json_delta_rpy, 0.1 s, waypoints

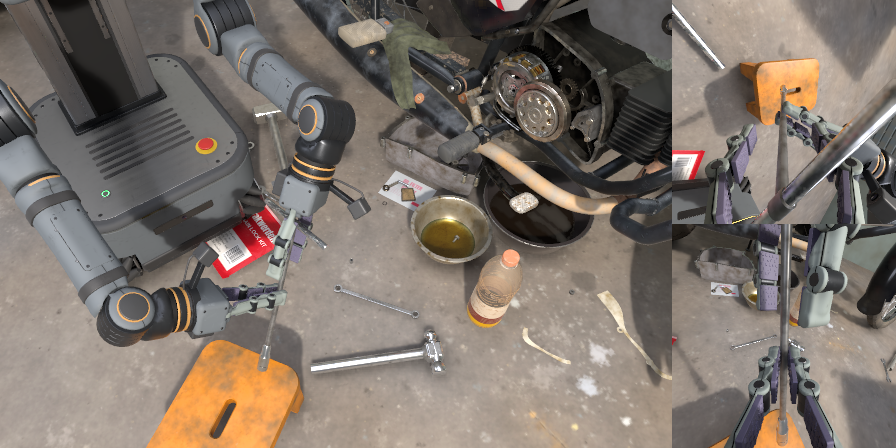R 593 34 343, 12 86 -50, 95 6 32, 8. L 575 74 388, 25 -54 -81, 44 -68 59, 64. Camera 980 -93 1109, -48 31 -82, 57 82 -2

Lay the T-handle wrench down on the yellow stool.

{"right": {"position": {"x": 0.3, "y": -0.1, "z": 1.2}, "rotation": {"roll": 0.1, "pitch": -0.2, "yaw": -0.1}, "grip": 0.00}, "left": {"position": {"x": -14.7, "y": 30.1, "z": 43.3}, "rotation": {"roll": 0.1, "pitch": -0.1, "yaw": 0.4}}}
